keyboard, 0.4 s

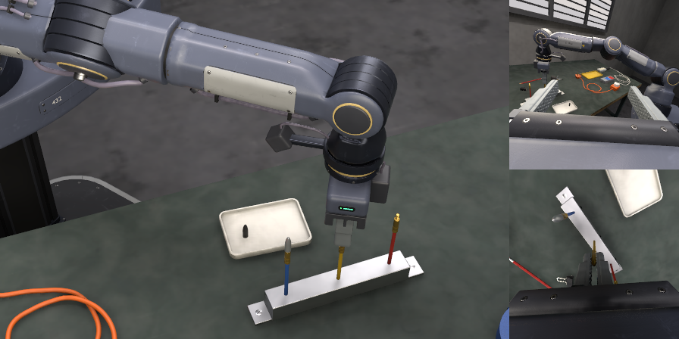R 110 819 684, -1 100 -1, 16 1 99, 7. L 71 586 1115, -45 7 -89, -89 -14 44, 110. Camera 944, 0 72 70, 100 0 0

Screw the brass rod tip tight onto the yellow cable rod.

R> z15
